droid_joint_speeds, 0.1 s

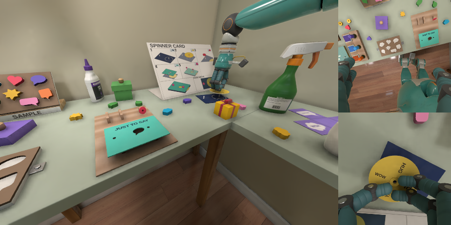R joints 98 65 -76 65 96 -80 -99, 617 -342 32, -3 4 -100, -51 86 5, 3, tips 0 -12 130, 12 13 131, -12 2 128. L joints 151 85 -75 107 -49 115 -25, 369 238 423, 0 0 -100, 0 -100 0, 126, tips 0 75 145, 12 -74 147, -12 -74 147. Torso joints 378. Base. Head -13 29. Camera 183 -20 188, 86 -19 -48, -22 -98 0

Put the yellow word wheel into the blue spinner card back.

[-0.05, 0.04, -0.03, 0.12, -0.07, 0.03, 0.07, 1.00, 0.000, 0.000, 0.000, 0.000, 0.000, 0.000, 0.000, 0.000, 0.000, 0.00, 0.00, 0.00, 0.00, 0.00, 0.00, 0.00, 0.00, 0.000, 0.000, 0.000, 0.000, 0.000, 0.000, 0.000, 0.000, 0.000, 0.000, 0.000, 0.000, 0.00, 0.00, 0.00]
